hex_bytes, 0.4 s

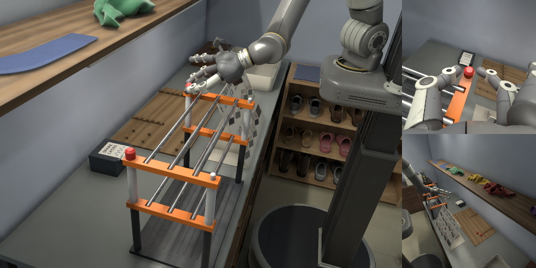R -6 464 1007, -85 52 6, 3 -6 100, 32, tips 0 -29 176, 30 124 157, 0 27 178, -30 122 160. Base. Camera 820, 3 54 84, 100 -5 0

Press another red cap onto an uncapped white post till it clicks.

800800800800800800E5B80082A7FA80080C8018007BF7F48007E681A800800800
